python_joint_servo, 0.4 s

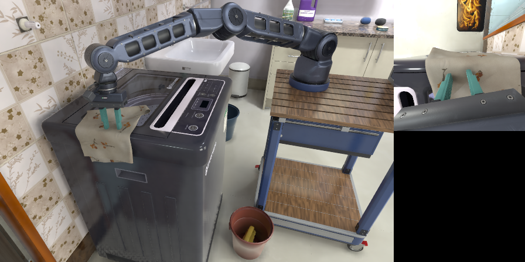R joints -40 70 30 33 -23 76 -49, 817 700 935, -3 13 -99, 97 25 0, 33. Camera 322 1285 1391, 26 -78 -56, -95 -31 -1
arm.servo_j([-0.690, 1.223, 0.531, 0.583, -0.400, 1.320, -0.864])
arm.gripper.move(0.033)

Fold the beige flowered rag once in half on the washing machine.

arm.servo_j([-0.690, 1.227, 0.531, 0.585, -0.400, 1.315, -0.864])
